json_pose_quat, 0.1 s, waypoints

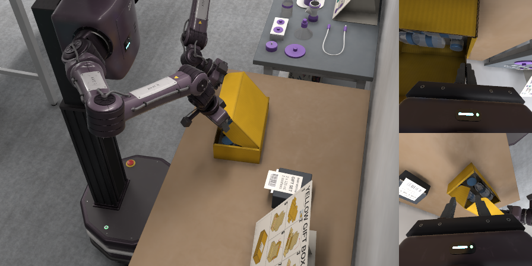R 462 -161 215, 20 31 -93, -79 61 4, 46. L 477 117 126, 83 0 -55, -1 100 -1, 3. Base. Camera 702 -1286 1456, -18 64 -74, 98 21 -6
{"right": {"position": [0.462, -0.161, 0.215], "rotation": [0.161, -0.428, 0.884, 0.099], "gripper": 0.046}, "left": {"position": [0.477, 0.117, 0.126], "rotation": [0.473, -0.004, 0.881, -0.002], "gripper": 0.003}, "base": [0.000, 0.000, 0.000]}

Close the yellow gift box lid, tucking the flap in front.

{"right": {"position": [0.485, -0.126, 0.235], "rotation": [0.024, -0.581, 0.791, 0.190], "gripper": 0.051}, "left": {"position": [0.478, 0.117, 0.125], "rotation": [0.468, -0.004, 0.884, -0.004], "gripper": 0.006}}
